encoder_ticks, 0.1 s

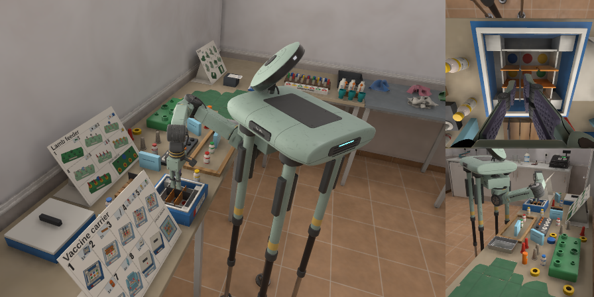R joints -26 109 -74 117 -65 95 -71, 228 399 97, 0 0 -100, -62 78 0, 14. Torso joints 601. Base. Camera -730 871 949, 68 -50 -53, -55 -83 7
1749,3290,1211,3383,1304,3126,1242,14,601,0,0,2048

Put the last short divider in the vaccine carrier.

1767,3295,1227,3319,1309,3163,1174,24,601,0,0,2048
